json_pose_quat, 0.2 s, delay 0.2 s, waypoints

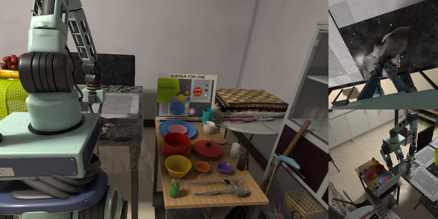R 360 -21 780, -9 1 -100, 0 -100 -1, 7. Base. Camera -494 -247 1248, 91 -12 -41, -10 -99 6
{"arm": {"position": [0.360, -0.021, 0.780], "rotation": [0.004, -0.999, 0.002, 0.047], "gripper": 0.007}, "base": [0.000, 0.000, 0.000]}

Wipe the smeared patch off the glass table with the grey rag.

{"arm": {"position": [0.338, 0.027, 0.779], "rotation": [0.001, -0.999, 0.002, 0.048], "gripper": 0.004}, "base": [-0.001, 0.000, 0.000]}
